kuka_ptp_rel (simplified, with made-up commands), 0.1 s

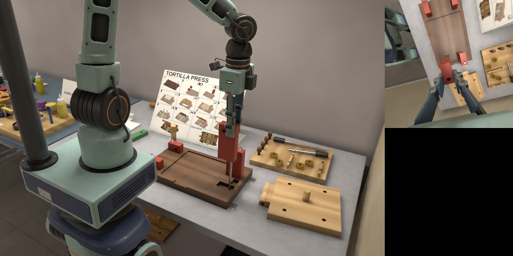R joints -3 5 -47 124 6 52 43, 296 -234 1095, 1 0 -100, 100 1 1, 25. Torso joints 431. Base. Camera -441 -556 1500, 75 47 -45, 53 -85 0

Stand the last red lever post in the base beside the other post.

PTP_REL {A1 0.17, A2 0.42, A3 0.07, A4 0.17, A5 0.41, A6 -0.43, A7 -0.37}
GRIP(0.0)
